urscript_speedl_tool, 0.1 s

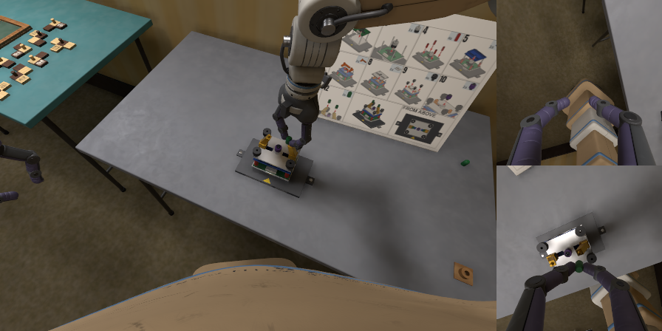R 96 446 330, 0 100 0, 64 0 -77, 8, tips 0 -13 146, 0 12 147. L -420 400 186, 0 100 0, 67 0 74, 29, tips 0 23 146, 0 -22 146. Base. Head -5 60. Camera 618, 0 87 50, 100 0 0

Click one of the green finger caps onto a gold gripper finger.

speedl(in_tool([0.006, 0.003, 0.002, 0.00, 0.00, 0.00]), a=5) # right
rq_move(255) # right
set_thumb([0.000, 0.000, 0.000]) # right
set_index([0.000, 0.000, 0.000]) # right
speedl(in_tool([0.000, 0.000, 0.000, 0.00, 0.00, 0.00]), a=5) # left
rq_move(196) # left
set_thumb([0.000, 0.000, 0.000]) # left
set_index([0.000, 0.000, 0.000]) # left
set_base([0.000, 0.000, 0.00])
set_head([0.00, 0.00])
